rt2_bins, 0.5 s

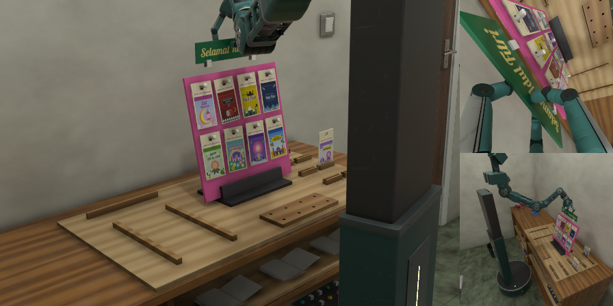R 544 -420 453, 21 -5 -98, -28 95 -11, 33, tips 0 -37 153, -1 -1 138, -31 18 153. Base. Camera -477 972 676, 57 -76 -30, -81 -59 -4

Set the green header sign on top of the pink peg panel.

0 125 128 119 128 134 130 190 128 128 128 128 128 128 128 128 128 128 128 128
